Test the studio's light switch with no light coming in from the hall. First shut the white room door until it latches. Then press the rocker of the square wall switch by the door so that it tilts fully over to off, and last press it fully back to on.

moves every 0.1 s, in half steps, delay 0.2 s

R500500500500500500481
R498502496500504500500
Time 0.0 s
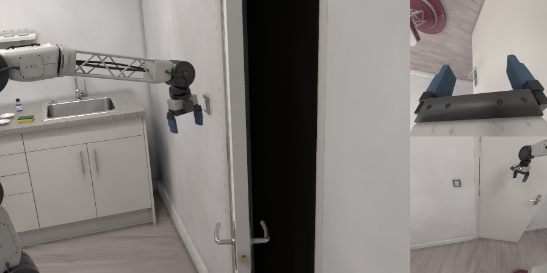C519 R473636667509600498584494555094e339558583

R495506491500510498462
R490512485501524494500
R485520474503538490460
R480526465506550487470
R474534461508558485466
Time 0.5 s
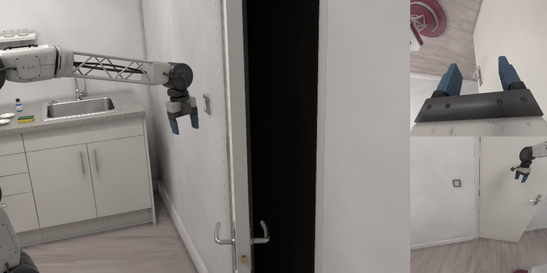C519 R471638663512599497591490540053e336558581

R473536459510564483500
R473538459512564483476
R473538459514564482500
R475538459516564482500
R476538461518562482500
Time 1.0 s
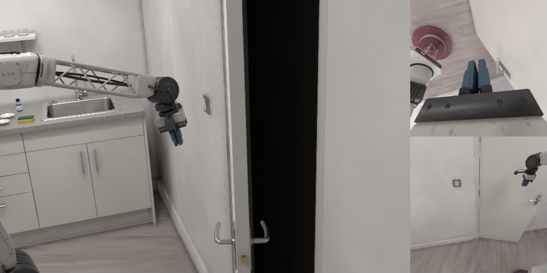C519 R463649651527596496594473477000e324560573

R478538461520562482500
R480538461522562482500
R484538462524562483500
R486538462526560483500
R490538463528558483500
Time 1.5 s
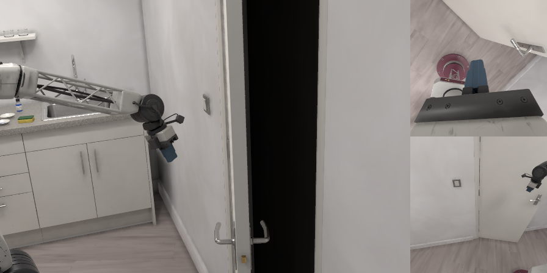C519 R459658642539592496565470430000e313562567

R494534463530558483500
R500534464532558484500
R508526465532554484500
R516520468528546485500
R517512478521534488500
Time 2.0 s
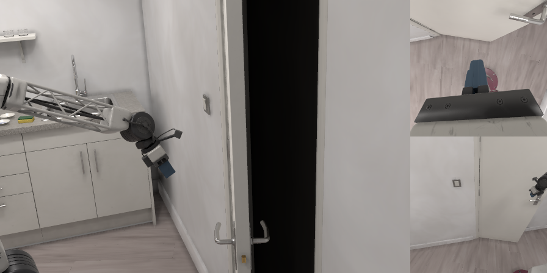C519 R459667631552585498512490401000e306565564

R514506487515522494500
R507500493508512497500
hold
R500500500
R500502502500500500500
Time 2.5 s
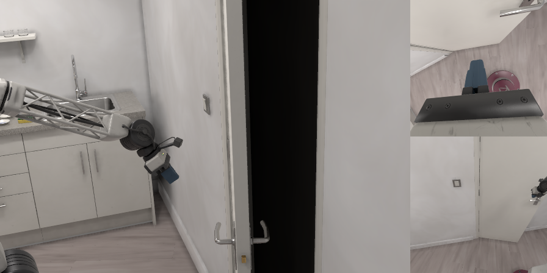C519 R461668629555583498497500400000e305566565

R500500500
hold
R509500493
R522500482
R544498467500500498500
R566496451500500496500
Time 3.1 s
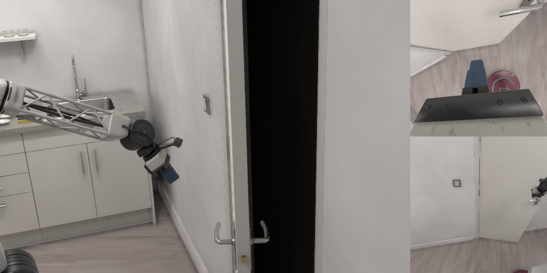C519 R463669628555583498497500400000e306566566

R585498443
R597498443500500496500
R602498449498500496500
R603498460498500496500
R596498473
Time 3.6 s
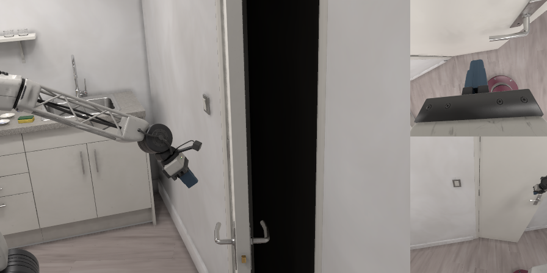C519 R483668615557582499498500400000e319564575

R582498485500502496500
R563498493
R547500497498498498500
R540500499498496498500
R542500499500494498500
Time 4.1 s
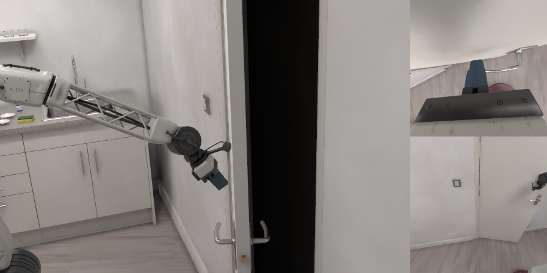C519 R504668610559581498497500400000e336563580

R556500500500490500500
R566500500500486500500
R572500502500486500500
R574500503500486500500
R576502507500486500500
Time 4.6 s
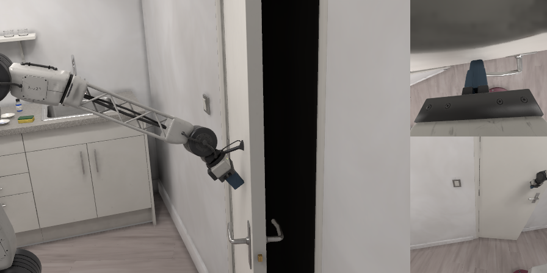C519 R518668610559580503506500400000e350563582

R576500507500486498500
R572500508500486498500
R565498510500488498500
R557500511500488500500
R549500510500490500500
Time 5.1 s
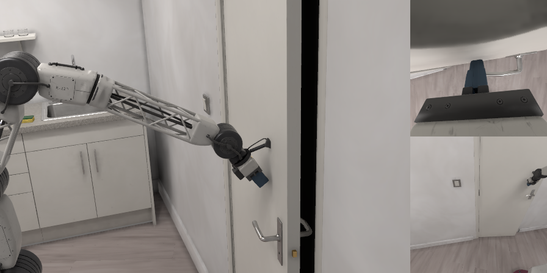C519 R538668612558580511519500402000e368566584

R541500509500492500500
R531502508500494500500
R526500505500494498500
R524500505
R529500507500498498500
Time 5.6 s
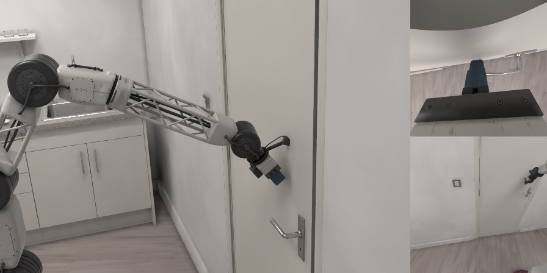C519 R548668614557581515526500403000e377568585

R529500507500498500500
R524500505
R502500500500500500510
R500512500500500502505
hold
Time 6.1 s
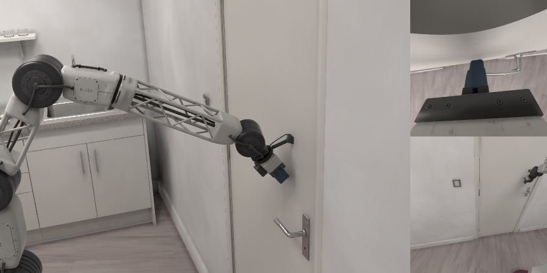C519 R552667615557580517528500404000e379568586

R500506500
hold
hold
R488500499
R470500501
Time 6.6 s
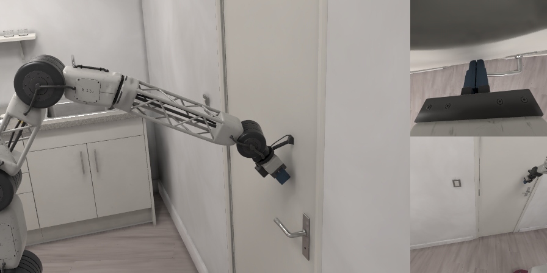C519 R552668615557580517528500404000e380569586

R445498510
R423494521
R413492540
R411490558
R417490573
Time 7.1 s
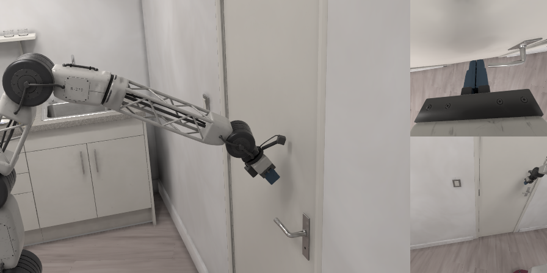C519 R539667618557580516528500404000e366565585

R424490582500500502500
R431490589
R437490593500500502500
R441490596500500504500
R444488598
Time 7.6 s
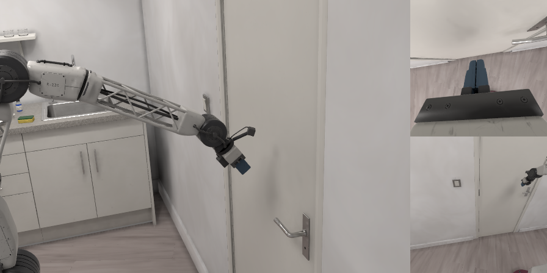C519 R518665639557581516528500404000e352563586

R448490599
R452492601500498502500
R454490603
R456490604
R458490604500500502500
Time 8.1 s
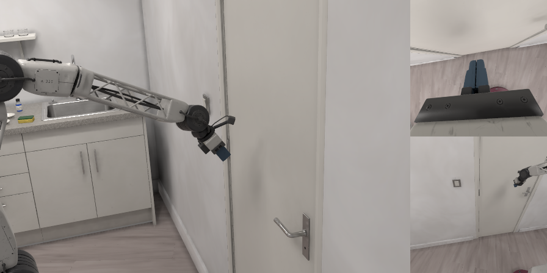C519 R504662665555582516528499404000e349563588

R460492604
R462492604
R464492607
R466492607
R468492607502500498500
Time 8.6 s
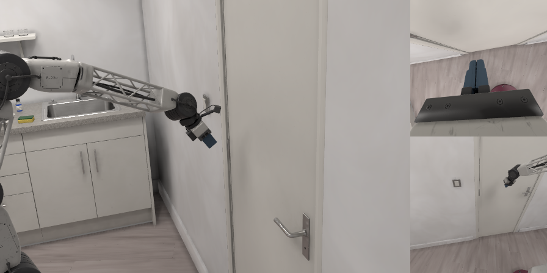C519 R493659692554582515528499404000e351564594

R468494607
R469492607502498498500
R471494607502498498500
R471494607
R471494609500500496500
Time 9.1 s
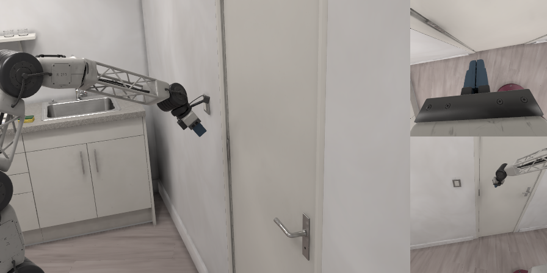C519 R484657721556582516528500404000e356566605

R473494610
R475496610502500496500
R475496610
R477496610
R479496610500500498500
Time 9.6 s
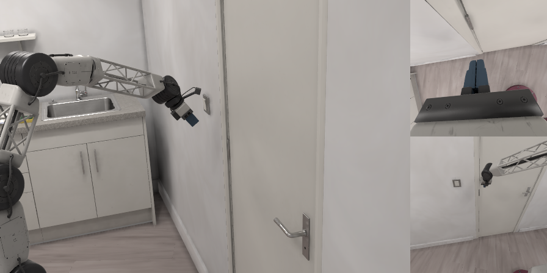C519 R476656752558580517528500404000e362570621

R479498610500498496500
R479498610502498496500
R482498603
R485500591
R490500567
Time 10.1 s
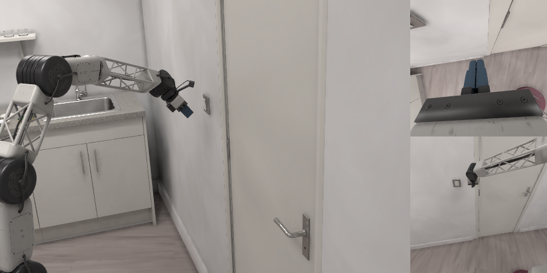C519 R470655779559579517528500404000e367577640

R493500541
R498498518
R499500506
hold
hold
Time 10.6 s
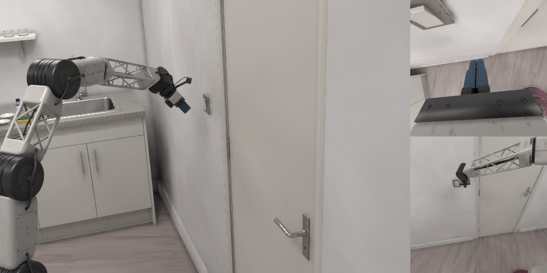C519 R468655791559578518528500404000e368580647

R500502516
R500502536
R503504563
R508504584
R524506587
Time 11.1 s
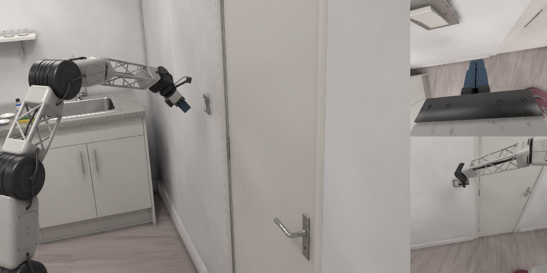C519 R468655796559578518529500404000e370583653

R539504579
R549504560
R550502540
R544498523
R535500514
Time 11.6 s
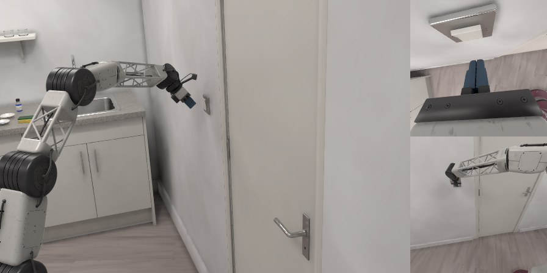C519 R477656816559579518528500404000e379594670

R525500509
R519500506
R514502504
R510500501
hold
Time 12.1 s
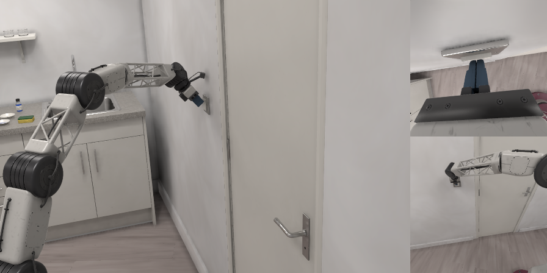C519 R484656819559579518528500404000e382597673

hold
R490506497500500498500
R477516493
R473534493
R484544496
R502538500
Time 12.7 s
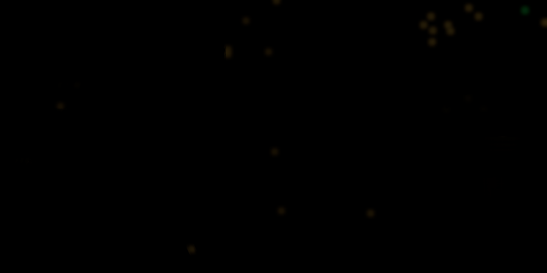C519 R481658818560578518528500404000e380596671

R518522504
R523508507
R519504506
R514500504
hold
